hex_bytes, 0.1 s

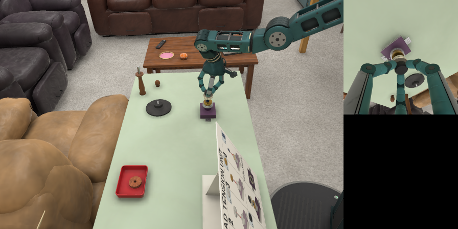R 108 724 995, -19 98 -7, -91 -21 -36, 26, tips 0 -20 152, 19 11 152, -19 11 152. Base. Camera 844, -5 65 76, 100 7 0

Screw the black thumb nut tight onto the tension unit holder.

8087FA7FD7EE772AB8EC6800800800800800800800800800800800800
